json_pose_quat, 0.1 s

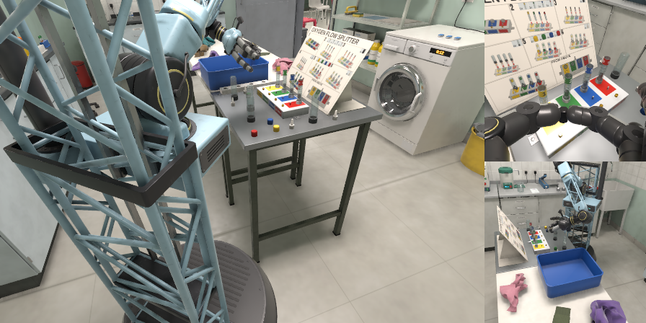R 773 29 990, 9 -88 -47, -99 -11 0, 6, tips 0 -18 158, 30 101 174, 0 12 160, -30 100 174. Base. Camera -334 -398 1290, 72 35 -60, 40 -91 -5
{"arm": {"position": [0.773, 0.029, 0.990], "rotation": [0.345, 0.637, -0.573, 0.383], "gripper": 0.006, "thumb": [0.000, -0.018, 0.158], "index": [0.030, 0.101, 0.174], "middle": [0.000, 0.012, 0.160], "ring": [-0.030, 0.100, 0.174]}, "base": [0.000, 0.000, 0.000]}

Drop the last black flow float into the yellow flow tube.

{"arm": {"position": [0.802, -0.010, 0.995], "rotation": [0.371, 0.625, -0.501, 0.469], "gripper": 0.000, "thumb": [0.000, -0.015, 0.157], "middle": [0.000, 0.007, 0.157]}, "base": [0.000, 0.000, -0.001]}
